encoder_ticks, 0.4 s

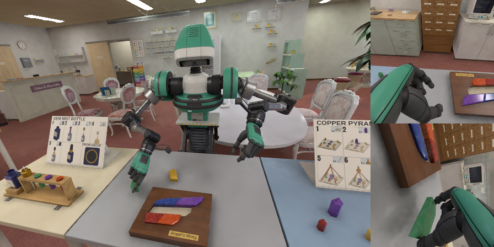R joints 35 43 -52 110 6 -77 22, 519 -215 54, 19 -52 -83, 94 35 0, 55, tips 15 -1 126, 15 94 127, 6 44 64, -9 41 58, -21 41 52. L joints 15 69 -12 127 54 -56 76, 487 224 213, 21 -57 -80, -94 -35 0, 23, tips 15 -21 124, 15 -73 125, 7 -44 74, -10 -40 66, -21 -39 60. Torso joints 325. Base. Camera 1053 173 579, -90 -23 -38, -22 97 -7
2449,2536,1456,3297,2119,1176,2302,55,15,-1,126,15,94,127,6,44,64,-9,41,58,-21,41,52,2218,2827,1913,3489,2663,1412,2916,23,15,-21,124,15,-73,125,7,-44,74,-10,-40,66,-21,-39,60,325,0,0,2048

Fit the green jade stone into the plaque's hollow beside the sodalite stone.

2489,2526,1430,3281,2198,1292,2161,40,15,8,127,16,85,128,6,45,62,-10,42,57,-21,41,52,2217,2828,1913,3490,2663,1412,2916,23,15,-20,124,15,-73,125,6,-44,75,-10,-40,66,-21,-39,60,325,0,0,2048
